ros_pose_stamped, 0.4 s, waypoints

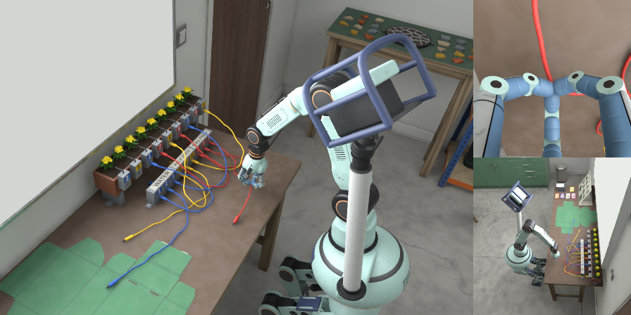R 346 -70 41, 0 0 -100, 89 -45 0, 0, tips 0 -6 132, 7 4 133, -7 4 133. Base. Camera -55 1090 1228, 29 -70 -65, -89 -44 8
pose: {position: {x: 0.3461, y: -0.0700, z: 0.0408}, orientation: {x: -0.853, y: -0.522, z: -0.001, w: 0.002}}
gripper: {position: 0.0000}
thumb: {thumb_x: 0.0000, thumb_y: -0.0059, thumb_z: 0.1320}
index: {index_x: 0.0072, index_y: 0.0042, index_z: 0.1327}
middle: {middle_x: -0.0073, middle_y: 0.0039, middle_z: 0.1327}
base: {forward: 0.0000, left: 0.0000, turn_left: 0.000}

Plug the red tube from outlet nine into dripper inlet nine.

pose: {position: {x: 0.3377, y: -0.0785, z: 0.0064}, orientation: {x: -0.853, y: -0.522, z: -0.001, w: 0.001}}
gripper: {position: 0.0301}
thumb: {thumb_x: 0.0000, thumb_y: 0.0176, thumb_z: 0.1086}
index: {index_x: -0.0225, index_y: -0.0133, index_z: 0.0941}
middle: {middle_x: 0.0233, middle_y: -0.0133, middle_z: 0.0940}
